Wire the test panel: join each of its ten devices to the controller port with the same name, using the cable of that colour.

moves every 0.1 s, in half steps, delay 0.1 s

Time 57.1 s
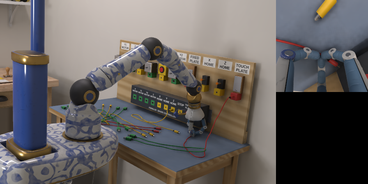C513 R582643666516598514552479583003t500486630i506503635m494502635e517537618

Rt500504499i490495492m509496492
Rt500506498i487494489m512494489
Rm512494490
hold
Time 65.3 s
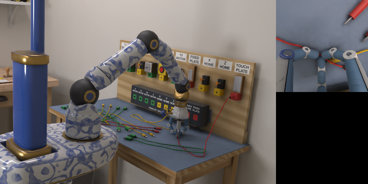C513 R559643659500600501513499599006t500483632i508503634m493503634e512530617

Rt500507497i488494491m512494491
hold
Ri489494492
Rt500503499
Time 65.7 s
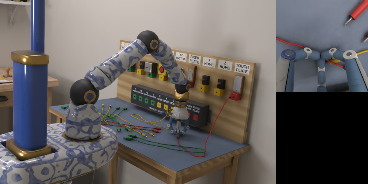C513 R559644659500600501513499599002t500487630i507502633m493502633e512530617

hold
hold
R499494498t500503499
R499482498
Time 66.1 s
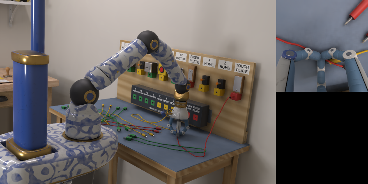C513 R559644659500600501513499599001t500488630i507502633m493501633e512530617

R500468500500502500500i488496493
R500458500500504500500m512496493
R501450497500506500500
R501446490500508500500t500503498
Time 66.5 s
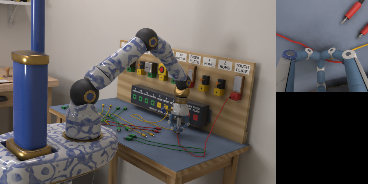C513 R559638659500600501514499599001t500489630i507500633m493500633e510527615

R502456468500510500500i488497492m512497492
R502472450498510501500t500504499
R503486440498508501500
R503494437500508500500t500504498m513497491
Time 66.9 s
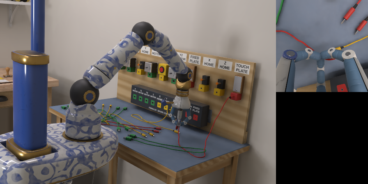C513 R559629653500600500521500598000t500489630i507500633m494500633e507521611

R503504437500510500500i487496492
R502516442500510500500m513496491
R501534464498510501500
R502548485498508501500t500504497i486497491
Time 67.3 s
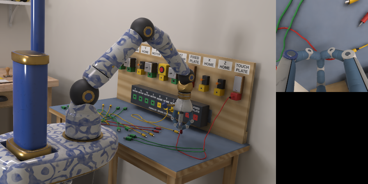C513 R559630640501600501527499596000t500489631i507500634m493500634e506517604

R500550496500508500500i486497491m514496491
R499544498
R500532500500504500500
R501524502t500505497
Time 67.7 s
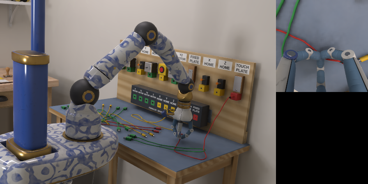C513 R560640638500600500533500594000t500489631i507499634m493500634e510522606

R500514500500502500500
hold
hold
hold
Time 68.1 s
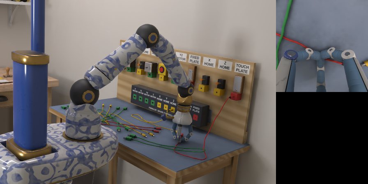C513 R560643638500600500534500594000t500489631i507499634m493500634e511523607

hold
hold
Rt500504497i488497491m512496491
Rt500500499i496501495m504501495
Rt500496501i505506498m495506498
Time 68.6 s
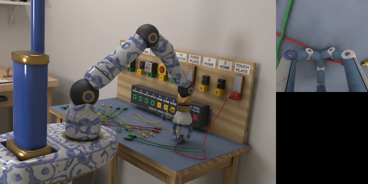C513 R560643638500600500534500594000t500489631i507499634m493500634e511523607

Rt500494502i508508499m492508499
Rt500493503i508509500m492508500
Ri505506500
Rt500497501i501502500m498502500
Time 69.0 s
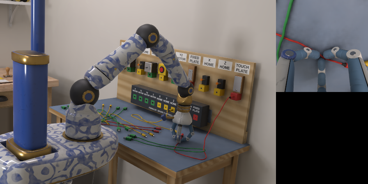C513 R560643638500600500534500594013t500485632i513506632m487507632e511523607

hold
hold
R500496500
hold
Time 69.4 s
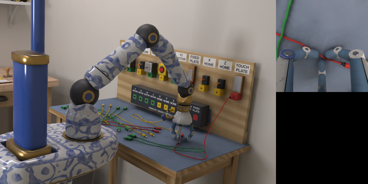C513 R560643638500600500534500594018t500483632i514509632m485509633e511523607

hold
Rt500501500
hold
hold
R502488508500496500500
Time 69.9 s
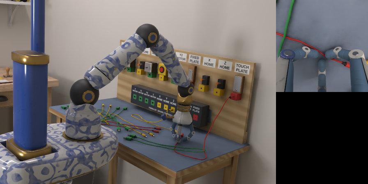C513 R560643638500600500534500594018t500483633i514509632m485509633e511523607

R505474516500492500500
R509462525500490500500
R511452533500490500500
R513448537500490500500
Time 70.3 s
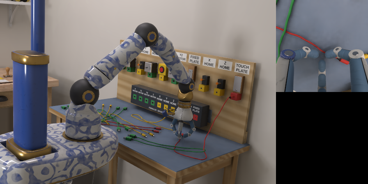C513 R561638641500600500530500595018t500483633i514509632m485509633e510522607

R514450534500490500500
R511460526
R507472519
R505484511
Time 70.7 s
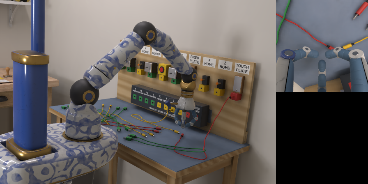C513 R564628648500600500524500597018t500483633i514509632m485509633e508521608

hold
hold
hold
hold
R497510499500498500500
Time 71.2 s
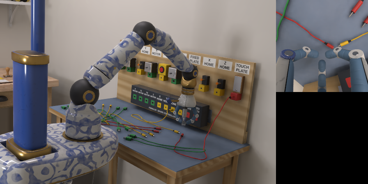C513 R564626649500600500524500597018t500483633i514509632m485509633e508521609

R494522499
R494534499
R494540499
R493546497
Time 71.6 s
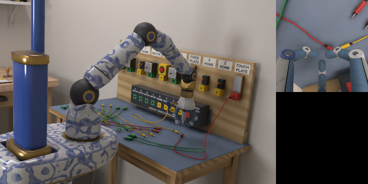C513 R563630649500600500523500597018t500483633i514509632m485509633e509522609

R493548497
R494544499
R497536499
R499528498
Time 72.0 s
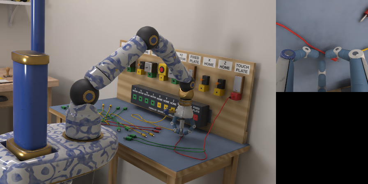C513 R562640649500600500523500597018t500483633i514509632m485509633e512526611

R500520500
hold
R500506500
hold
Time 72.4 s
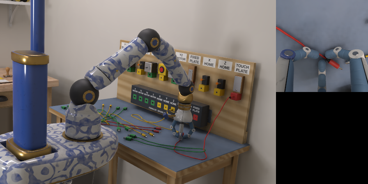C513 R562644648500600500523500597017t500484631i514509632m485509633e513528612

hold
Rt500503502i496497500m504497500
hold
Rt500498501i496497500m504497500
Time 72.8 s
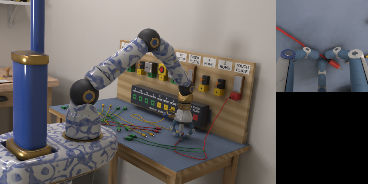C513 R562644648500600500523500597014t500485631i513507633m487508633e513528612

Ri496498500m505498500
Ri496498500m505498500
Ri496498500m505498500
Ri495497500m504497500
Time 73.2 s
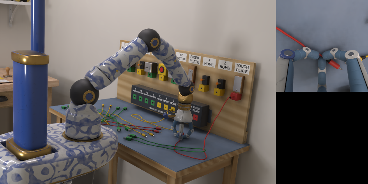C513 R562644649500600500523500597007t500484630i508505633m492505633e513528612

Rm505497499
Ri494497499m505497499
R499506498i499500499m506497499
Rt500502500i495498496m505498496
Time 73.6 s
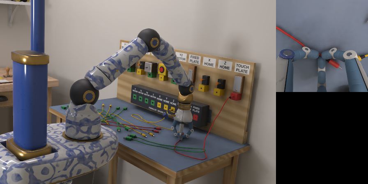C513 R562643649500600500523500597006t500483631i508503634m492503634e513528612

Rt500505498i491496493m509496493
Rt500507497i488494491m511494491
R499506498500498500500i488494491
hold
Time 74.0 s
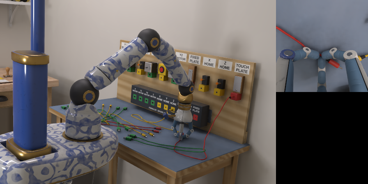C513 R562644649500600500523500597005t500484631i508503634m493503634e513528612

Ri488496492
Rt500502500
hold
Ri487497492m512497492
R499500498
R499492498
R501484497t500502499
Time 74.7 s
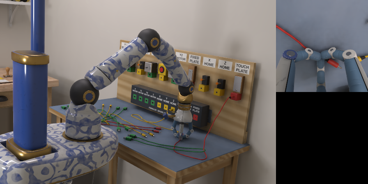C513 R562644649500600500522500598001t500489629i508500633m493500633e513528612

R502478499t500501500i488497493m511497493
R500474500
R500470500m512497493
R500466500t500502499
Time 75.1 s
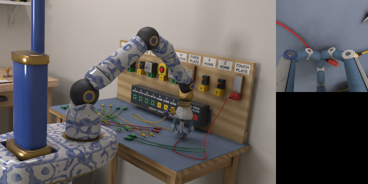C513 R562640649500600500522500598001t500489630i507500634m492500633e512526611

R500460500t500501500i491499495m510499495
R500462500t500500501m509499495
R500466500i491499495
R500478500
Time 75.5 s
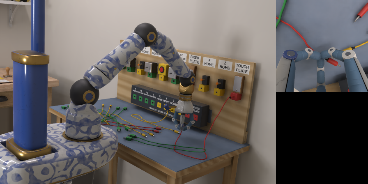C513 R562632648501600500522500598001t500489631i507500634m493500634e509522609

R500490500
hold
hold
hold
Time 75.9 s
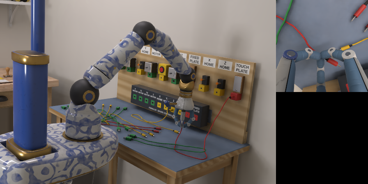C513 R562629649500600500522500598001t500489631i507500634m493500634e508521609

R493488507503514501500
R486478516504526500500
R478470525505536497500
R472466534507540496500
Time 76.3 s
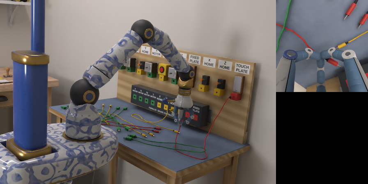C513 R560626651501600502534497594001t500489631i507500634m493500634e506519609

R464472553507542496500t500501500
R461482566507542496500t500501499i489498494m510498494
R479502576505538497500t500502499i489497493m511497493
R504518575505532497500t500503498i488497492m512497492
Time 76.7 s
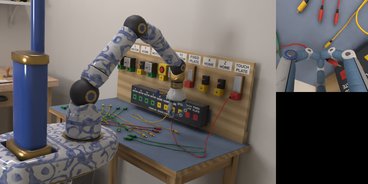C513 R553621663506600506561491579001t500489631i507500634m493500634e498516613

R523526561503520498500i487496491m513497491
R531524542t500504497i486496490m514496490
R527520528t500504498
R520516518
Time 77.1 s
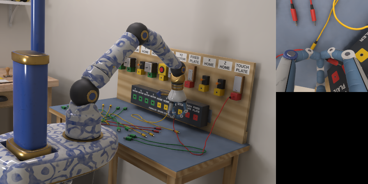C513 R558626675507599507570490570001t500489631i507500634m493500634e501523622

R511508510
Rm515496490
hold
hold
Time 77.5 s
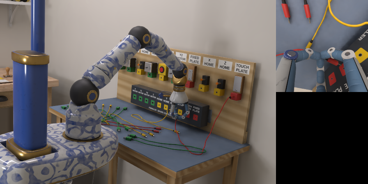C513 R560628677507599507570490571000t500490631i507500634m493500634e503527624

Ri485496490
R506500501
R515498502t500504497
R518498503
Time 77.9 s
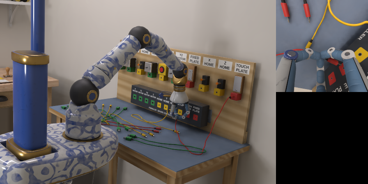C513 R561628677508599507570489571000t500490631i507500635m493500635e503527624

R512498504
R506500506
R505502504
R507502503
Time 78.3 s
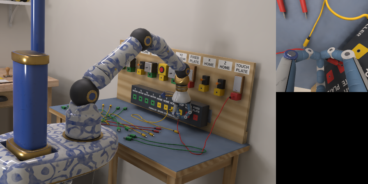C513 R563627678507599507570490571000t500490631i507500635m493500635e505529624

R508502502
R506502501
R504502502
R503498505503500498500t500503498i487497491m514497491
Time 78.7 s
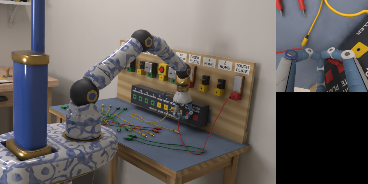C513 R565628679508599507570489571000t500490631i507500635m493499635e506530625

R501492506506498494500t500501499i489498493m511498493
R500488507508496490500i490499494m510499494
R497488507510494489500
R499492506509496492500t500503499i489499493m511499493
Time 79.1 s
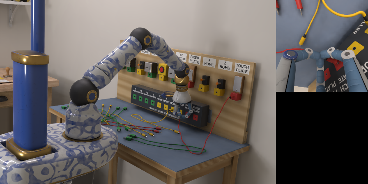C513 R565626680512599512568483571001t500489631i507499635m493499635e505528624

R500496504t500503498i488498492m512498492
R501498502502500499500t500504498i487497491m513498491
Ri486497490m514497490
Rt500505497i485496490m515497490
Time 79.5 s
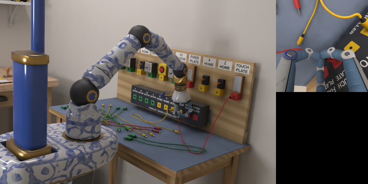C513 R565626680515598515567479572001t500489631i507499635m493499635e503526623

hold
R502500503t500511492i478492481m522492481
R507500507t500518485i470488466m530488466
R511500510t500522480i467486458m533486458
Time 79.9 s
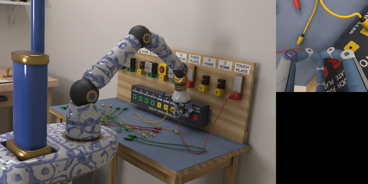C513 R565626681515598515567479572001t500489632i507498634m493498635e503526623

R514502510t500523479
R515502512i467487459m533487459
R516504514
R515504517m533488459
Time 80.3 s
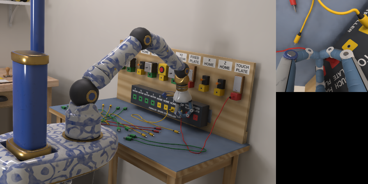C513 R567626682514598515567479572001t500489632i507497634m494496633e505528624

R516502518
R516500518
R518498517
R521498515m533490460
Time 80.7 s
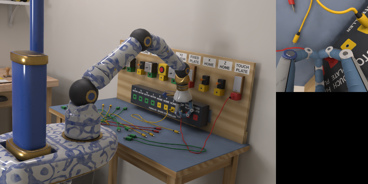C513 R567626683514598515567480572004t500487632i507495633m494495633e505529625

R523500514i466490460
R522504517
R520506518
R517506516
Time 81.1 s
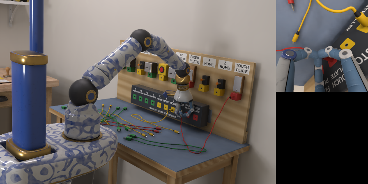C513 R567625683514598515567480572006t500486632i507493633m494493633e506530625

R510504508
R504504502
R500504500
R500502500
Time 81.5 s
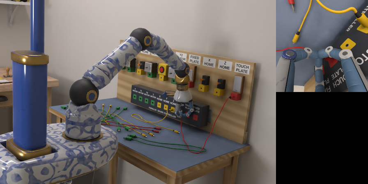C513 R567625683515598515567479572004t500487632i507494633m494494633e505529624

hold
R503502501t500525478
Ri466489459
hold
Rm534489459
R499502498
R490502492
